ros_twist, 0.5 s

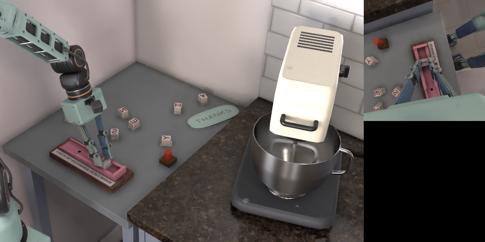R 408 -18 909, -4 -33 -94, -99 13 0, 25. Base. Camera -486 -730 1903, 70 37 -61, 49 -87 3

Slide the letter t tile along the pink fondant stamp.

twist: {linear: {x: -0.010, y: -0.064, z: 0.000}, angular: {x: 0.00, y: 0.00, z: 0.00}}
gripper: {position: 0.015}
cmd_vel: {linear: {x: 0.000, y: 0.000}, angular: {z: 0.000}}
